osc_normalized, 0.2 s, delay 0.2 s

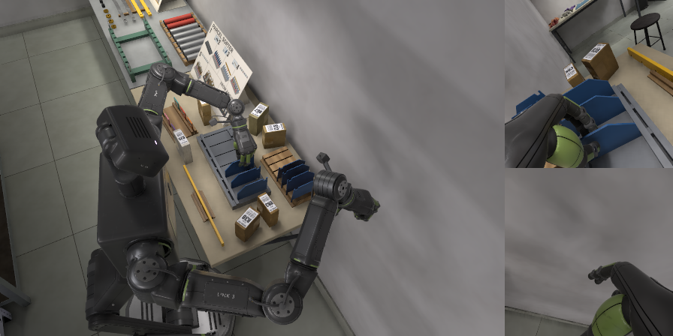R 603 -116 375, 0 0 -100, 100 0 0, 96, tips 15 -12 123, 23 106 124, 6 106 125, -10 40 66, -21 39 60. L 365 330 102, -9 -11 -99, -27 96 -8, 7, tips 15 -35 124, 24 -57 125, 6 -58 124, -10 -43 56, -22 -42 51. Base. Camera 202 -584 1326, 13 58 -81, 98 -21 1

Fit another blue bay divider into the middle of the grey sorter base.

[0.000, 0.000, 0.000, 0.000, 0.000, 0.000, -1.00, 0.000, 0.000, 0.000, 0.000, 0.000, 0.000, 0.000, 0.000, 0.000, 0.000, 0.000, 0.000, 0.000, 0.000, 0.000, 0.057, -0.013, 0.092, 0.003, 0.007, 0.244, 0.66, 0.000, 0.000, 0.000, 0.000, 0.000, 0.000, 0.000, 0.000, 0.000, 0.000, -0.001, 0.011, 0.000, 0.000, 0.000, 0.000, 0.000, 0.000]
